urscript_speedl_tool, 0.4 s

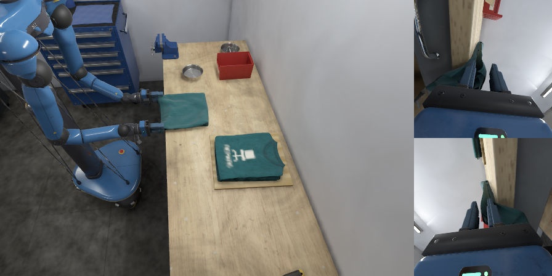R -234 1079 848, 99 1 13, -1 100 0, 23. L -267 1080 1106, 99 0 14, 0 -100 0, 33. Base. Camera 1991, 2 81 58, 100 -3 0

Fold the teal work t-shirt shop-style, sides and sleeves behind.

speedl(in_tool([-0.004, 0.015, 0.000, 0.01, 0.01, -0.01]), a=5) # right
rq_move(231) # right
speedl(in_tool([-0.002, -0.014, 0.002, 0.00, 0.00, 0.00]), a=5) # left
rq_move(222) # left
set_base([0.000, 0.000, 0.000])
